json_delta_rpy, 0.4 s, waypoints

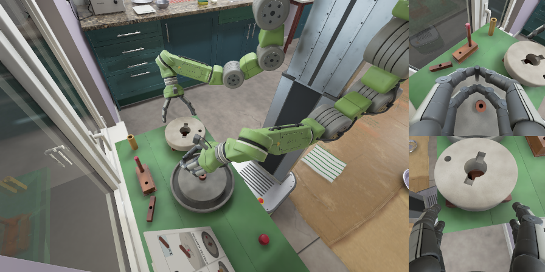R 411 -345 53, 20 54 -82, 94 -35 0, 126, tips 18 -74 147, 18 74 147, -18 74 147, -18 -74 147. L 567 -58 139, 36 -61 -70, -86 -51 -1, 2, tips 18 9 146, 18 -9 147, -18 -4 145, -18 5 145. Base. Camera 749 223 672, -43 -48 -76, -76 65 1

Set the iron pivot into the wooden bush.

{"right": {"position": {"x": 0.3, "y": 0.2, "z": 0.1}, "rotation": {"roll": -0.1, "pitch": 0.0, "yaw": 0.0}}, "left": {"position": {"x": -36.8, "y": 47.6, "z": -7.8}, "rotation": {"roll": -0.6, "pitch": 0.3, "yaw": -15.4}, "grip": 0.00, "thumb": {"thumb_x": 0.0, "thumb_y": -29.7, "thumb_z": -19.1}, "index": {"index_x": 0.0, "index_y": 43.6, "index_z": -32.6}, "middle": {"middle_x": 0.0, "middle_y": 37.0, "middle_z": -29.0}, "ring": {"ring_x": 0.0, "ring_y": -38.3, "ring_z": -29.3}}, "base": {"forward": 0.0, "left": 0.2, "turn_left": 0.0}}
